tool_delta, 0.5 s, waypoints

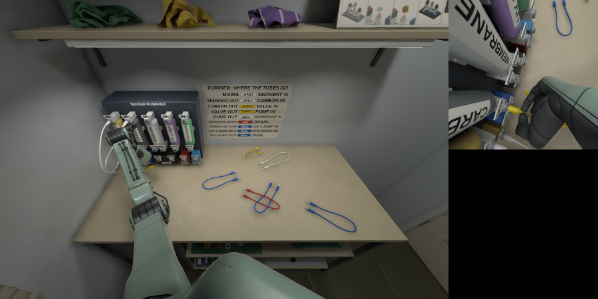R -479 617 603, -65 62 44, 68 73 -3, 0, tips 22 44 130, 25 67 132, 8 52 89, -13 48 80. Base. Head -63 43. Camera 758, 0 68 73, 100 0 0

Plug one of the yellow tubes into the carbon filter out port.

R501500500500500500501t505527482i506473480m500500493r500500494 B500500500 E501500
